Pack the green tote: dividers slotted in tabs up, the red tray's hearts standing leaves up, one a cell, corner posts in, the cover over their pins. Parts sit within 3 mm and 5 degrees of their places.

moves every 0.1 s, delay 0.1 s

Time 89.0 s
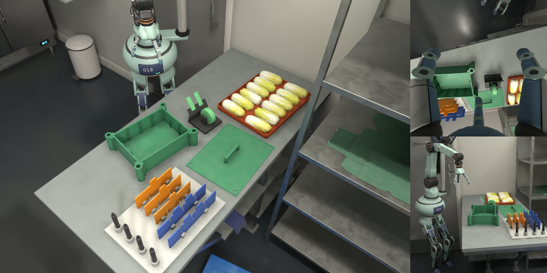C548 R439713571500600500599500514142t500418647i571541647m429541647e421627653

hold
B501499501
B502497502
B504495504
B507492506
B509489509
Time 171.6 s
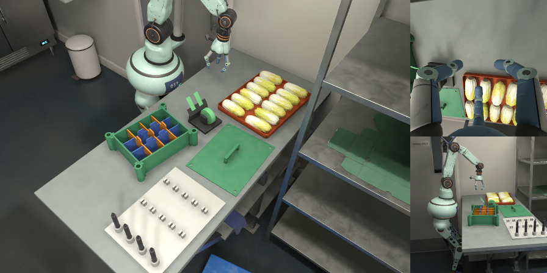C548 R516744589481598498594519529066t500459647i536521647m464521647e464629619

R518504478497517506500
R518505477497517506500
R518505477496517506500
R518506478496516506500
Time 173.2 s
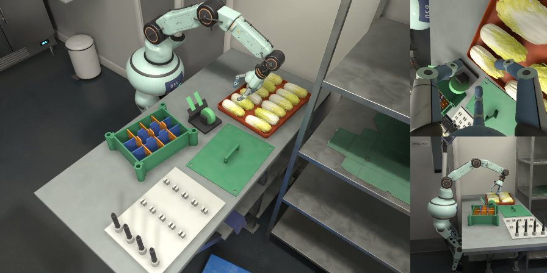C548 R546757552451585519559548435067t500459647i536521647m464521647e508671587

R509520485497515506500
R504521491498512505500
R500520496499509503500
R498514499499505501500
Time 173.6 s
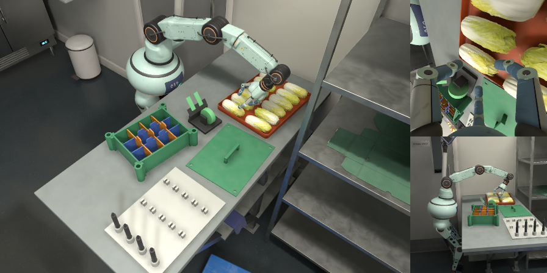C548 R549765547448582526540550423067t500459647i536521647m464521647e513689580

R497508500
R498503501500501500500
hold
hold
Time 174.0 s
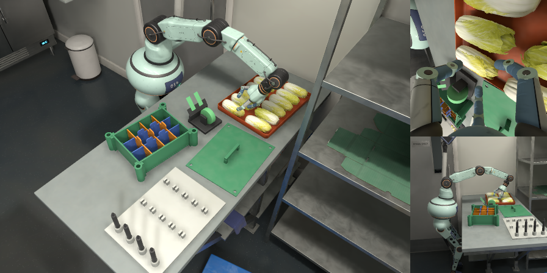C548 R548769547449581527537550421067t500459647i536521647m464521647e513691579

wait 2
R499502501500499500500
R497506501
R494510502500499500500
R492513503
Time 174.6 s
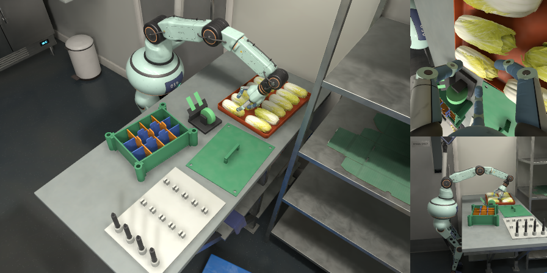C548 R547770547448581527537550422067t500459647i536521647m464521647e513691579

R492514504
R493514503
R495510502
R497506502
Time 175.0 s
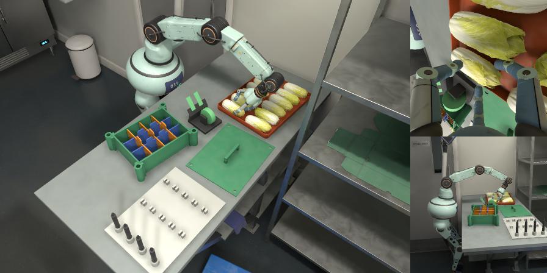C548 R544776548448581527538550422067t500459647i536521647m464521647e513689579

hold
R500501500500499500500
Rt500506500i495497500m505497500
R500500500t500512500i489494500m510494500
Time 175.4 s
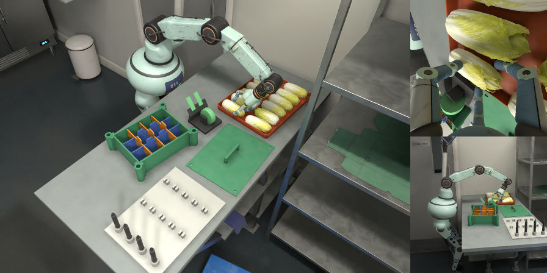C548 R543777549448581527538550422066t500459647i536521647m465521647e513689579

Rt500512500i489494500m510494500
Rt500501500i495497500m501499500
Rt500502499i495497498m506497498
Rt500505497i491495496m511494496
Rt500508497i490495496m512494496
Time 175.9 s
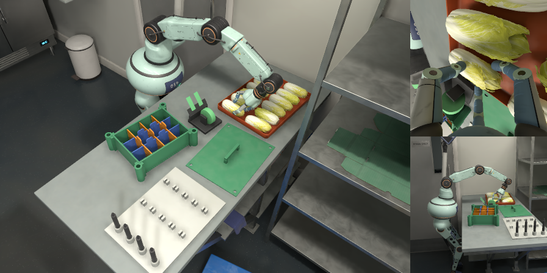C548 R543777549448581526538550422056t500465647i531517648m468518647e513689579

R501498501t500507498
R501495502i490497497
R502490503t500504499
R503485505i489498497m512496496
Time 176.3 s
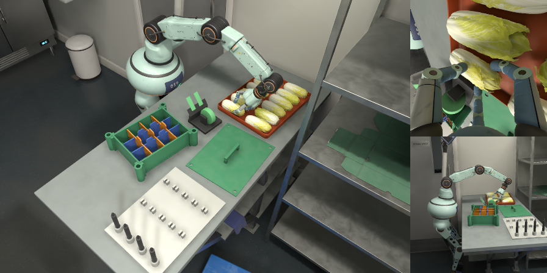C548 R543776549448581526538550422051t500469645i530515646m469516647e513689579

R502481508i491497497m510497497
R500479510t500501500
R497479512
R495481514
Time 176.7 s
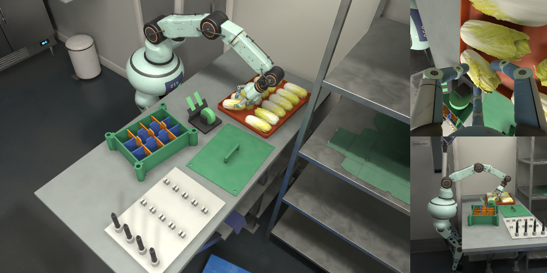C548 R544769552448581526539550422048t500472645i530515646m469515646e512683582

R494485513
R495490509
R497496504
R499498501i491498498
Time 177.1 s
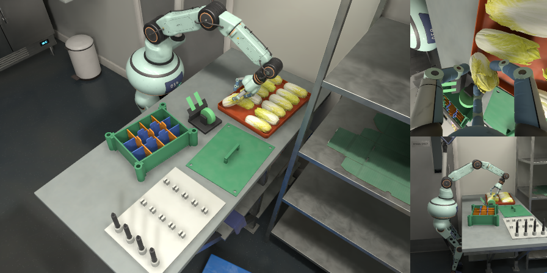C548 R542763557448581526539550422048t500472645i530514646m469515646e509675585

hold
hold
hold
hold
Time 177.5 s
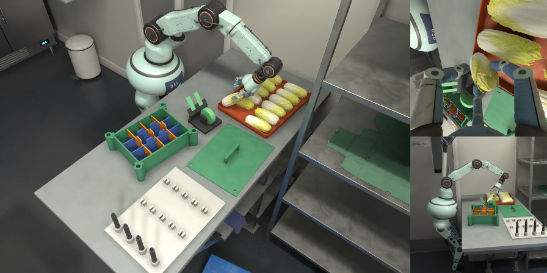C548 R541762558448581526538550422048t500472645i530514646m469515646e509674585

hold
hold
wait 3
R498498501499500498500t500498500i493499498m508499498
R496496501498500495500t500501500i490497498m510497498
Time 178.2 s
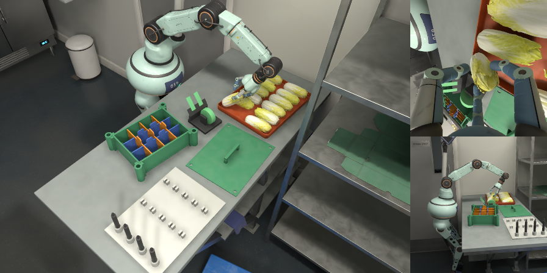C548 R541762558448581526539550422048t500472645i530514646m469515646e509674585

R492493502496500490500i489497497m511496497
R490491504495500486500
R489486505495501486500i489497497
R489480503495501488500
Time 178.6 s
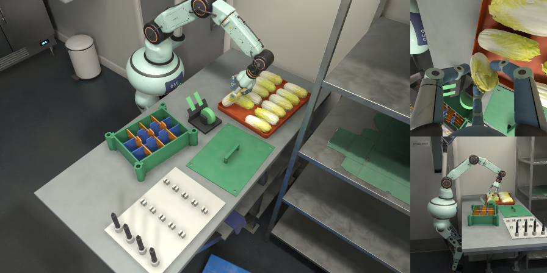C548 R538759559462590521545538419047t500473645i530514646m469514646e502662589

R490470500495503492500
R490461497496505495500
R487456494496507497500
R481454491495508498500
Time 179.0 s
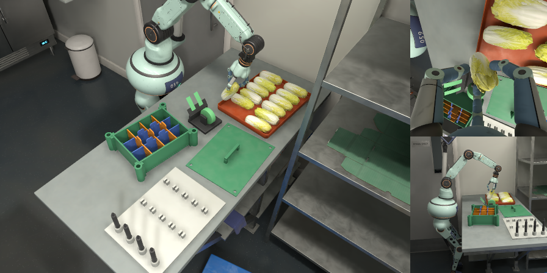C548 R534746558474595516545527415046t500473645i530514646m469514646e490648595

R474456487495509498500
R469460484495509498500
R465464481495509498500
R463469480495509498500
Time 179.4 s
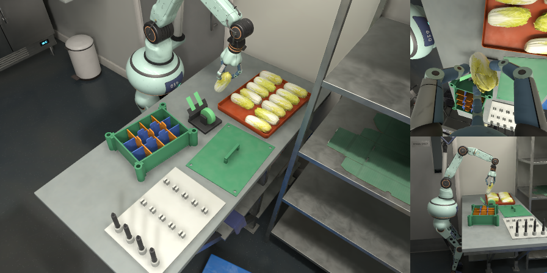C548 R522728552480597512533518408046t500473645i530514646m469513646e478638600

R461472480495509498500
R459475479495509498500
R457478477495509499500
R456480476495509499500
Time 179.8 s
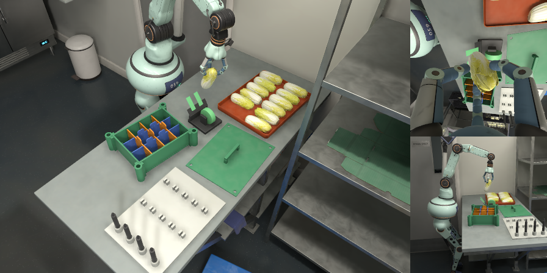C548 R508717544484598508523511403046t500473645i530514646m469513646e466633605

R456482477495509498500
R454484476495509498500
R455486476495509498500
R454488475494509498500
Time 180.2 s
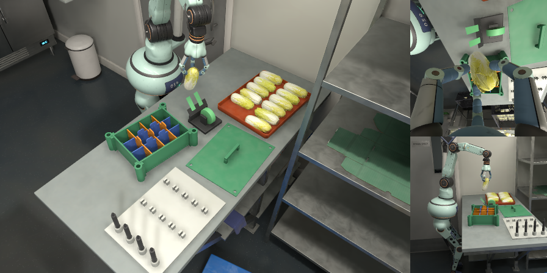C548 R486709532489599502508503400046t500473645i530513646m469513646e459630609

R454490476494509499500
R454492476495509499500
R454494475495509498500
R453497475495509498500
